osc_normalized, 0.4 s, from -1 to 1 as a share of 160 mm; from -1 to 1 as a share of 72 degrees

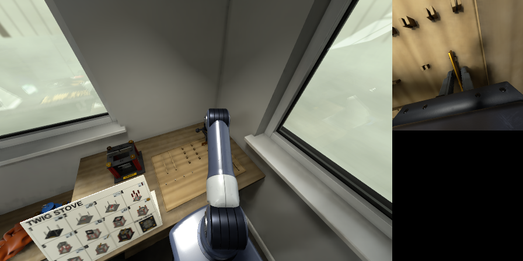R 607 -266 28, 0 0 -100, 100 1 0, 20. Base. Camera 17 117 813, 66 -31 -69, -43 -90 0

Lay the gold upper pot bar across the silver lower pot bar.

[-0.004, 0.003, 0.000, 0.000, 0.000, 0.000, 1.00, 0.000, 0.000, 0.000]
